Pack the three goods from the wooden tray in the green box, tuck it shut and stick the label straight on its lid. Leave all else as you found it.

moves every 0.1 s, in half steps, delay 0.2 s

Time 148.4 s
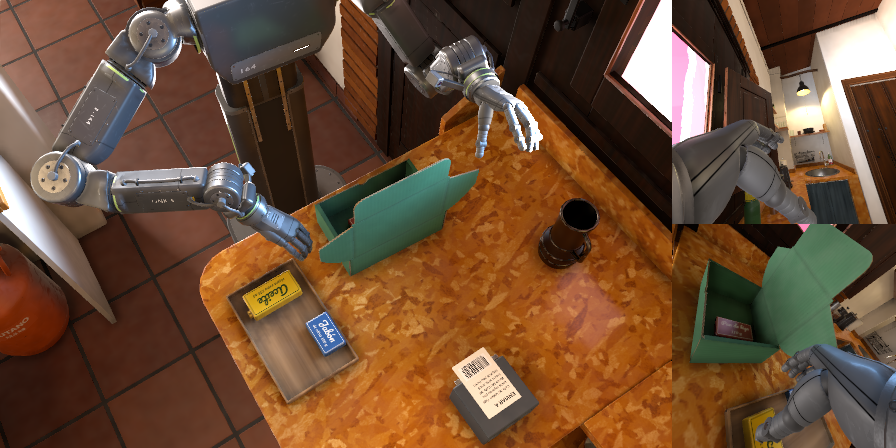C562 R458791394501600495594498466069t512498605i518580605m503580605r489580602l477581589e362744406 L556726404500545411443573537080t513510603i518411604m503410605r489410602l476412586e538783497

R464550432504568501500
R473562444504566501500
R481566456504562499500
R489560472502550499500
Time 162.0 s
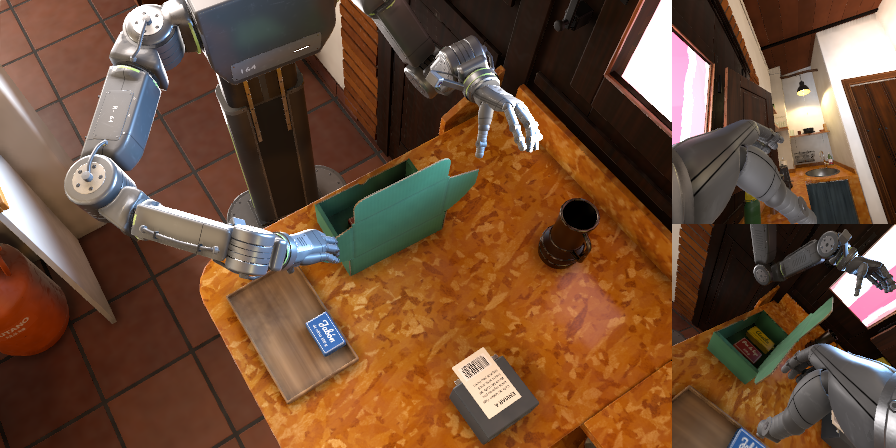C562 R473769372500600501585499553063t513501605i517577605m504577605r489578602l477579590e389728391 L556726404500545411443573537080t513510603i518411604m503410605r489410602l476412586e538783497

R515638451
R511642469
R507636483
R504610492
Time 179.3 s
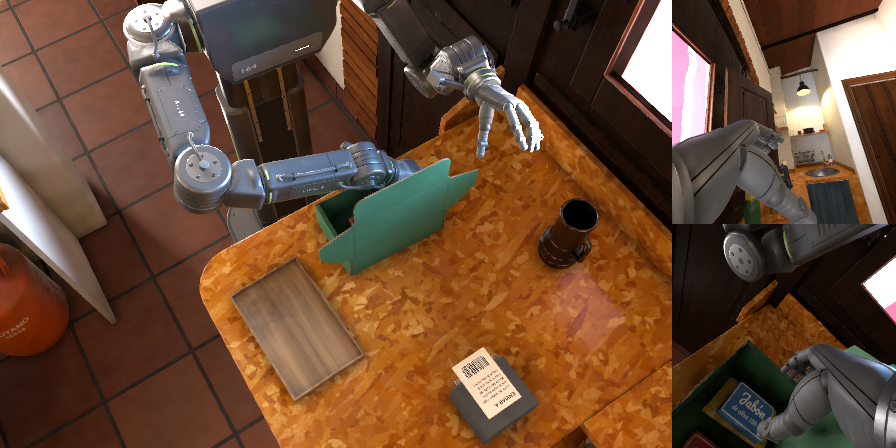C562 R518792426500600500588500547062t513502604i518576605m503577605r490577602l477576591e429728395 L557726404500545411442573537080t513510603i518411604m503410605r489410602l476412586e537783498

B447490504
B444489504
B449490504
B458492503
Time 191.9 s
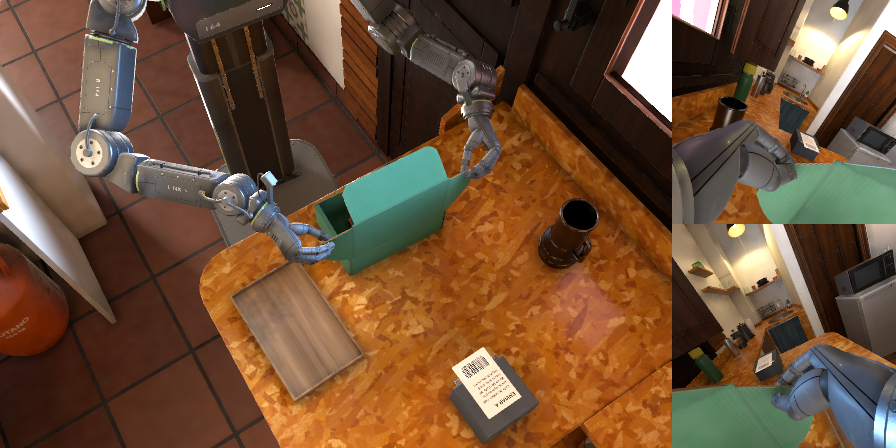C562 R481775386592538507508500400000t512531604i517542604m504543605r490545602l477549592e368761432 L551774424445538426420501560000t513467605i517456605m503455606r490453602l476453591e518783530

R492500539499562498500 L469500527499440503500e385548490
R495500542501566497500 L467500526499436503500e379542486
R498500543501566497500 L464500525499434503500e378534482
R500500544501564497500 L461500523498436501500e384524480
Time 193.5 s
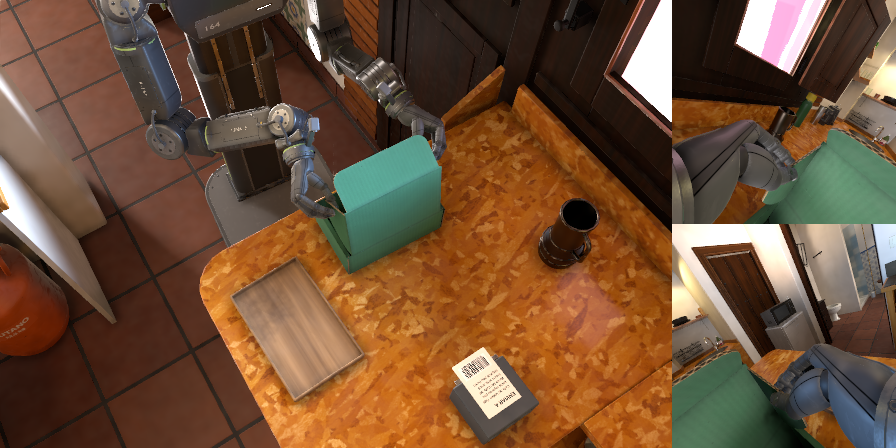C562 R482777406577538448444499417000t514532604i517544605m504544606r490542600l477546591e393787462 L532777434502537407400501498000t514467605i518455606m504456605r490455601l477454591e480795535

R499536540498492494500t498515494i499491497m500490495r500499500 L470534523492508501500t500479490i498511495e512498559
R495546542497494491500 L471544527490506501500e510496566
R493552540494494489500 L474550528488506502500e503494566
R491556537494496489500 L477556525488504502500t499480491i499514495m502510495e501494561
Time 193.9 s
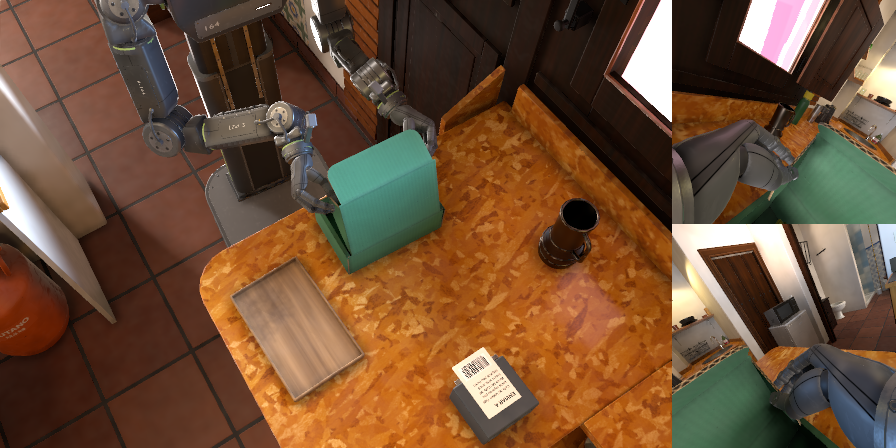C562 R482781411579535450446499416002t515532604i519548606m504546607r490543601l477546591e391789465 L528780437500534406400501500001t515467605i518452606m502454606r490455601l477455591e481795543

R494556532494496489500 L480556522488504502500e499494553
R496550525 L486548515e501494540
R499540517498494494500 L488536508494504502500e503494528
R501526510i498486494m501487493 L492524503
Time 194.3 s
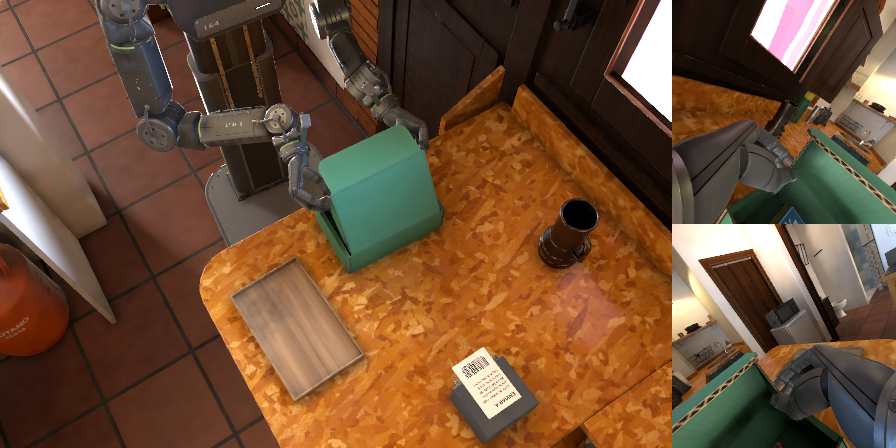C562 R480788416581528448446499416003t512532604i519548606m503547607r490542601l477546591e386791470 L525788442500528404400501500002t513467605i518452606m503454606r490455601l477455591e480794552

hold
hold
Rm498488494
hold
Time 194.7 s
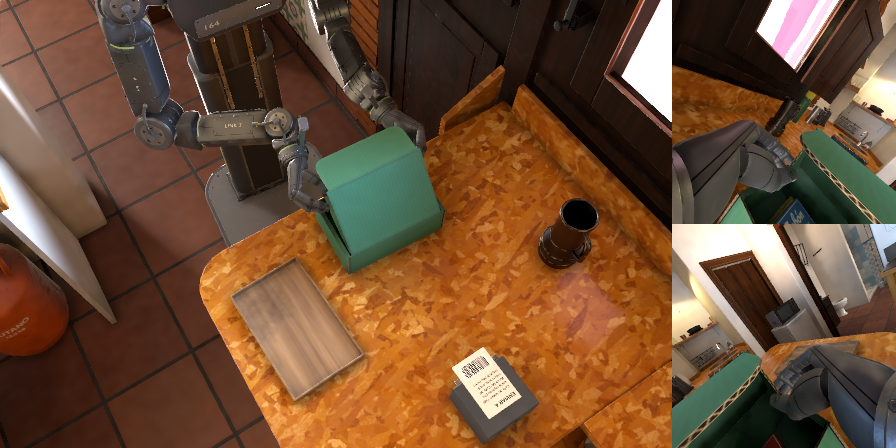C562 R479792418582526448447499415003t514531604i519547606m507547607r490542601l477546591e384792472 L524791443500525403400500500002t513467605i518452607m503454606r490455601l477455591e480794556

hold
R505502503502498499500t500512496i498491497m500491496 L497502497500502500500t500481492i498514495
R503502501502500499500t500504499i499497499m501497499 L499502496500500500500t500483493i499513495m501510495e511500501
R500502500500504500500t500499500i500501500m501501500r500501500l500501500 L502502499500496500500t500484494i499512496m501509495e510500499
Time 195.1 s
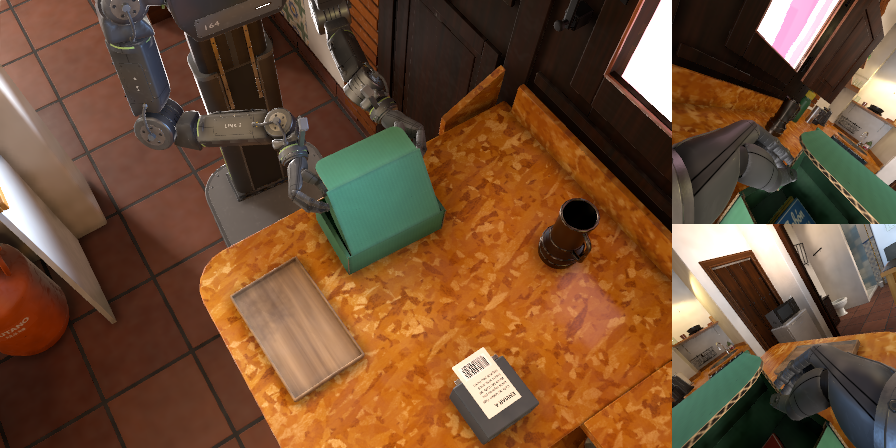C562 R479792418582526448447500415003t513531604i519547606m504546607r490542601l477546591e383792472 L524791443500525403400500500002t513467605i518452607m503454606r490455601l477455591e480794556

R497500499500506500500t500499500m501502500r500502500l500502500 L504502501502492499500t499485494i499511496e508502497
R493500498500510500500t499498500i501502500m501503500r500503500l500503500 L505500503502490499500t499485495e503502495
R487500500500512500500t500498500i501502500m501503500r500503500l500503500e511508526 L505500503500488500500t499486495i499509497m499508496e498502494
R474496511500512500500t500494500i500507500m500507500r500508500l500507500e499510542 L505500503500488500500i499509496m499507496
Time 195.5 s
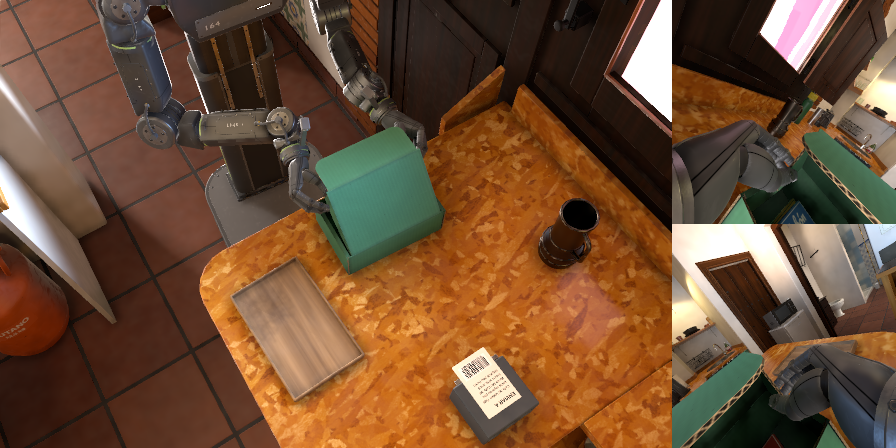C562 R479792418580526446444500417006t514529604i519549606m505547607r490543601l477548591e384792473 L525792443503525403400500497001t513468605i518453606m505454606r490455601l477455591e480794556

R458488525t499489500i500512499m500514499r500514501l500511501e480512547 L503502503500490500500t500487495r500499501e505500496
R437474540496500506500t499484500i499516499m499515498r500517501l500513501e448508541 L503502503i499509497e513500500
R422458545492490513500t499482500i499516499m499515499r500519501l499518500e421506541 Le520498502
R419440536487476525500t500484500i499514500m498514499l500516499e405496517 Lt501488496r500501500
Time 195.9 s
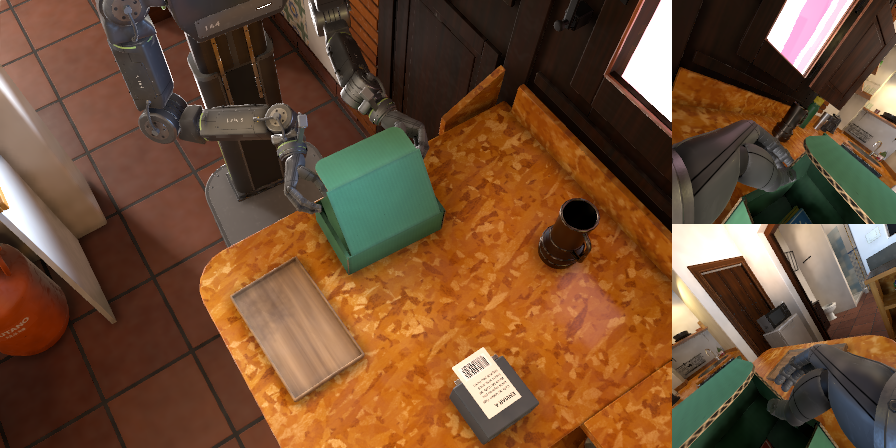C562 R475791419577527442440500420023t513522604i519558605m505558606r490554602l477557592e385793477 L526792444509525404400500491000t512467604i517454605m503455605r490454602l477455591e479794555

R427424522484464535500t500491500i499508500m499510500r500512500e399484481
R458412512480456541500e419474441
R492408507477452544500e452468413
R534410506477450546500e497466396
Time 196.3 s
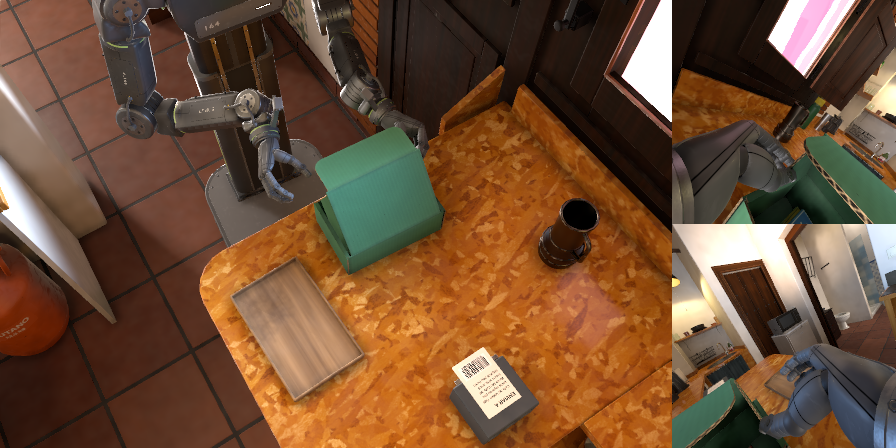C562 R463782425580534450451487414056t513505604i518574605m504574605r490572602l477575591e371793481 L526792444510525404400501490000t512467605i518455606m503456605r490455602l477455591e482794555

R566418507478450547500e536464389
R590434510478450547500e564462390
R606452513476448548500e579458395
R617470516476448548500e588452403
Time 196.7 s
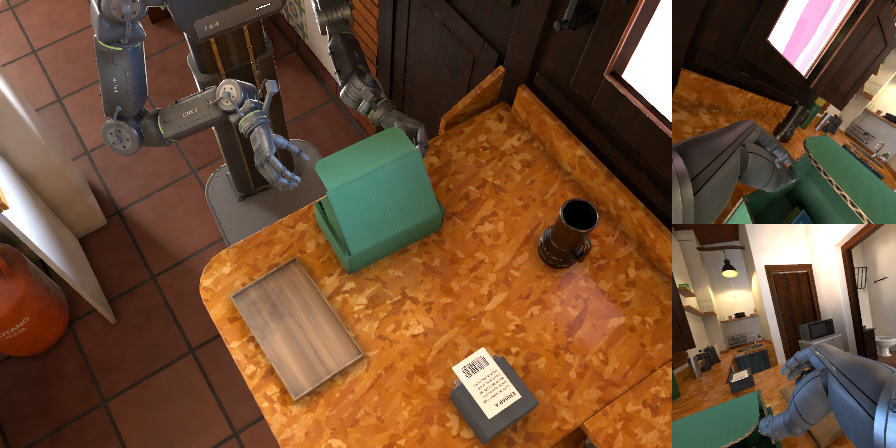C562 R468769426580549467481468407057t512504604i518574605m504574605r490574602l477575591e368788466 L526792444510525404401501490000t512467605i518455606m503456605r490455602l477455591e482794555

R622482518477448546500e593446412
R620492523479452543500e593444426
R611500528482456540500
R590504529486466532500 Lm501505498r500501500
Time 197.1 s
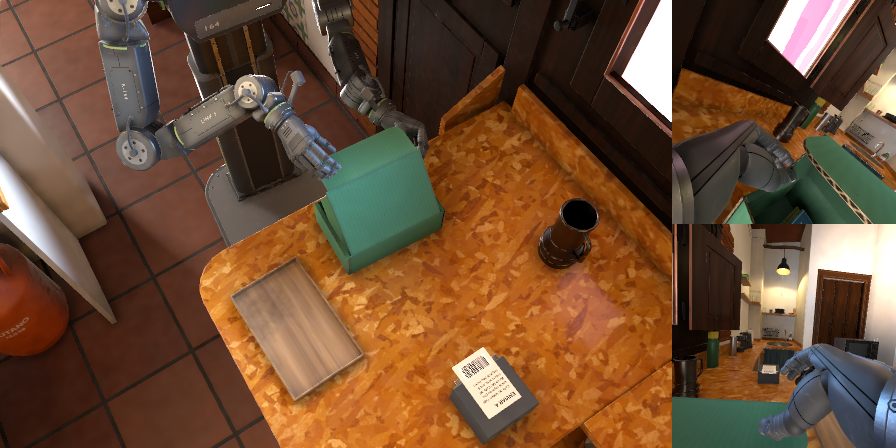C562 R486765428573566481516456412057t512504604i518574605m504575605r490574602l477575591e381782451 L526792444510525404401501490000t512467605i518455606m503456604r490455602l477455591e482794555

R567506524491476522500
R539506516
R520504510
hold
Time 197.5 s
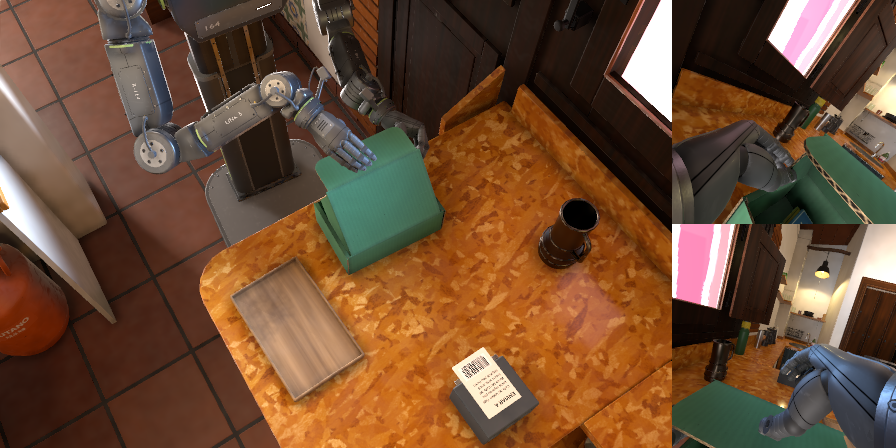C562 R500766432563576488539455420057t512504604i518574605m504575605r490574602l477575591e393775443 L526792444510525404400500490000t512468605i518455606m504456605r490456602l477455591e481794555

hold
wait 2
R498508501501498502500 Lt503481492i499511495m500506497r500501499
R498518501503498503500 Lt502482493i499510496m500505498
R499532498506498504500 Lt501494498i500503499m500502499r500501500
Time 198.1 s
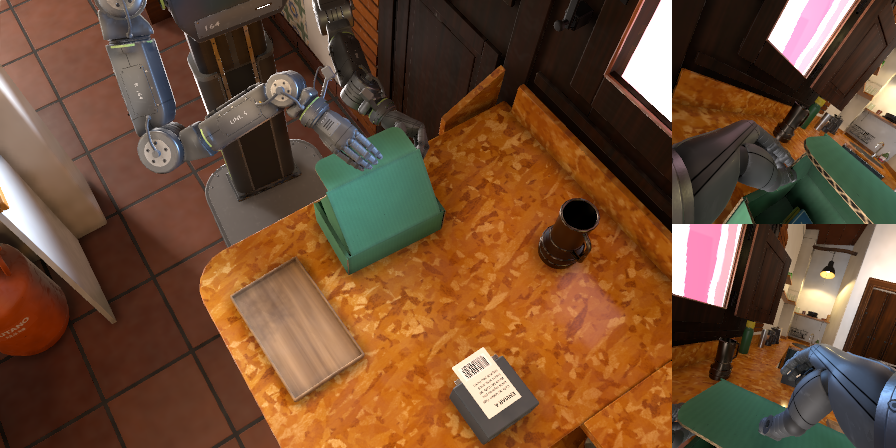C562 R501767433563577488541455421057t512504604i518574605m504575605r490574602l477575591e396774443 L526792444510525404400500490000t512467605i518455606m504456605r490456602l477455591e482794555

R499540498508498504500 Lt500501500i500499500m500499500r500499501
R499536498 L497498505t500502500i500499500m500499500r500497501l500498500e510500505
R499526498505498503500 L496496512t500502500i500498500m500498500r500497500l500497500e515496514
R500514500 L491492537t500502500i500497500m500497500r500496500l500496500e510492537
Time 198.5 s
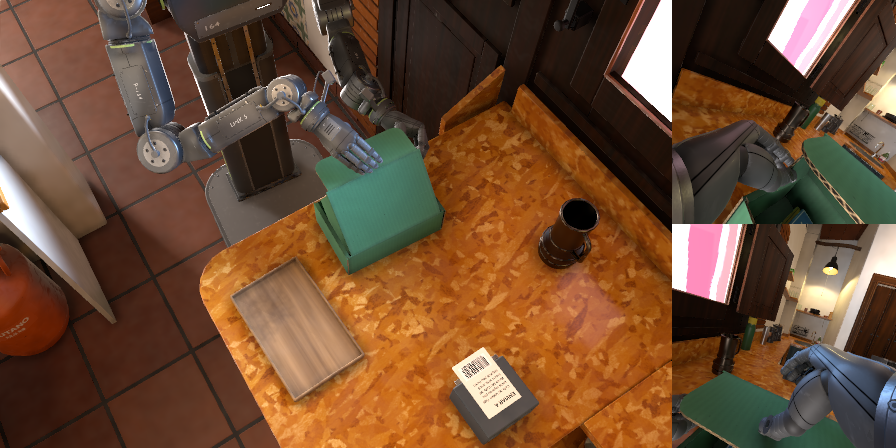C562 R501771433561579491543457420057t513504604i518574605m504575605r490574602l477575591e395775444 L526792444510526404400500490001t512468605i518454606m503455605r490457602l477455591e482794555

R500512500505500503500 L489486561t500505500i500494500m500494500r500494500l500494500e503484560
R500520500513500508500e504492492 L497478579t500508499i500491499m500491500r500491500l499491500e506478574
R503530497521500512500t499503500i500497500m500497500r500498500l500497500 L512470585i500493499r500492500l500492500e516472579
R504538494518500511500t500504500i500498500m500499500r500496500 L533464580t500503500e532466576
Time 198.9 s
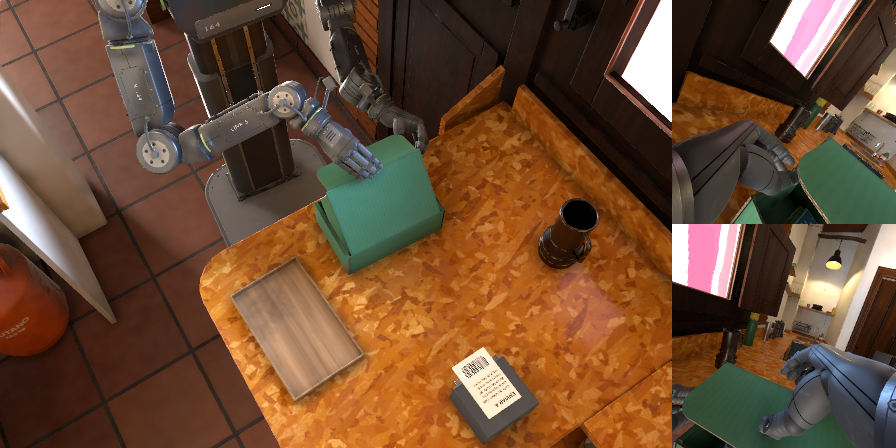C562 R501774433560579494544460420056t513505604i518574605m504575605r490574602l477575591e394776444 L525791448510526404400500490008t512472605i518451606m503452605r490452602l477451591e483793560

R504540492510500505500t500512500i500494500m500497500 L550460572i500499500e546464569
R503536497492500496500t501519498i500491500m500495500r500498500 L549464557l500499500e546466554
R500532500477500487500t500512499i500495500m500497500l499496500 L538472544e537472540
R499526503466500482500t499507499i500497500m500496500l499494500 L522482527
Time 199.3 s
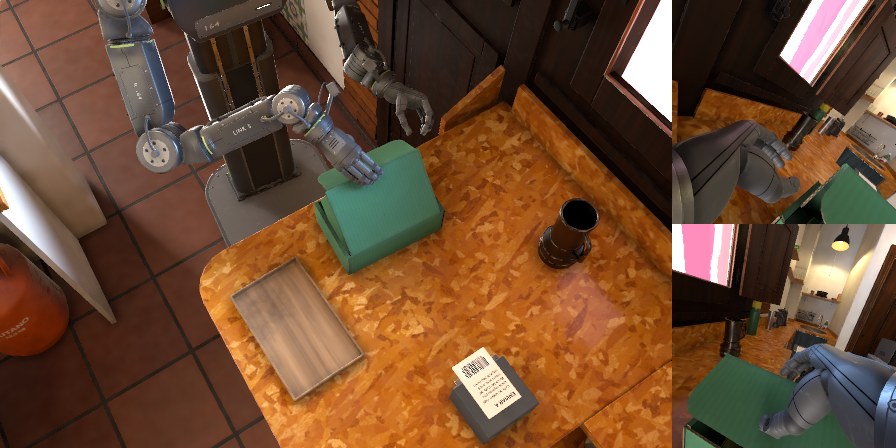C562 R502779432556583501546470416052t513507605i518571605m504573605r490573602l478572591e395775444 L529786461509526404400500490020t512477605i518444605m503445605r490444602l477443591e487788573

R496522501464500480500t499505500i500496500m500496500l500493500 L511490513
R496518501469500483500l500498500
R496514501476500485500r500499500l500498501
R498510501484500491500t498505499l500498501
